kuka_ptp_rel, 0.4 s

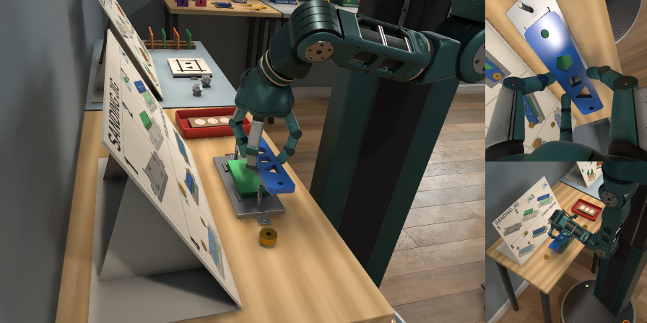R joints 78 -6 108 -34 -79 -120, 87 -305 92, 1 -2 -100, 73 68 0, 50, tips 0 -28 150, 39 23 152, -24 14 150. Torso joints 835. Base. Camera 673 -388 432, -86 8 -51, 5 100 9

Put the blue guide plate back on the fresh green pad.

PTP_REL {A1 7.39, A2 2.64, A3 -6.01, A4 2.14, A5 6.09, A6 -4.38}
GRIP(35.7)
